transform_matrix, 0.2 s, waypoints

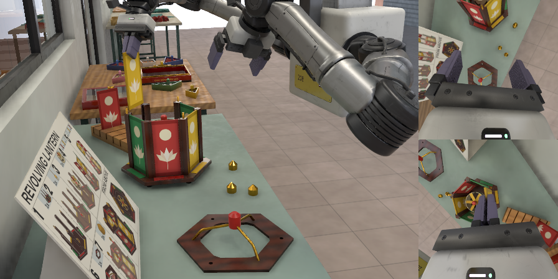R 585 -121 344, 36 43 -83, 76 -65 -1, 3. L 402 194 350, 23 -54 -81, -97 -4 -24, 94. Base. Camera 768 1149 548, -28 -90 -35, -95 31 -3
right matrix: 0.538 0.762 0.360 0.585 0.629 -0.647 0.431 -0.121 0.562 -0.006 -0.827 0.344; gripper: 0.003
left matrix: -0.101 -0.969 0.226 0.402 -0.842 -0.038 -0.538 0.194 0.530 -0.245 -0.812 0.350; gripper: 0.094
base: 0.000 0.000 0.000

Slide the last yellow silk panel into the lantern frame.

right matrix: 0.538 0.762 0.360 0.585 0.629 -0.647 0.431 -0.121 0.562 -0.005 -0.827 0.339; gripper: 0.000
